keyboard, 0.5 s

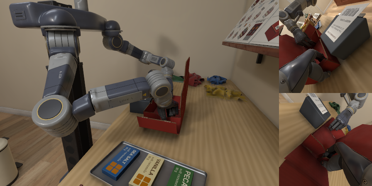R 115 345 567, 20 98 -6, 27 0 96, 0, tips 19 38 125, 23 51 124, 6 49 122, -10 43 56, -22 42 51. L 142 351 792, 17 98 -9, 37 2 93, 17, tips 15 -27 125, 23 -58 123, 6 -60 123, -11 -48 62, -22 -43 50. Base. Camera 378, 0 34 94, 100 1 0

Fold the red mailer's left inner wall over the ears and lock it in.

R> d1 w1 index -1 -1 -1 L> r11 w4 i7 l3 x17 thumb 3 -26 -13 index -2 13 -5 middle -1 13 -6
